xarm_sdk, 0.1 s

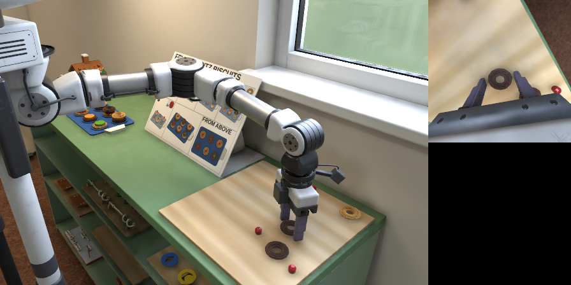R 515 -527 23, 1 0 -100, -60 -80 -1, 60. Camera -80 -787 560, 69 56 -46, 64 -77 0
arm.set_servo_cartesian([515.3, -527.2, 23.1, -179.7, -0.7, -36.6])
arm.set_gripper_position(464)

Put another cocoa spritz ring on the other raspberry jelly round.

arm.set_servo_cartesian([515.2, -527.3, 23.3, -179.7, -0.7, -36.6])
arm.set_gripper_position(440)
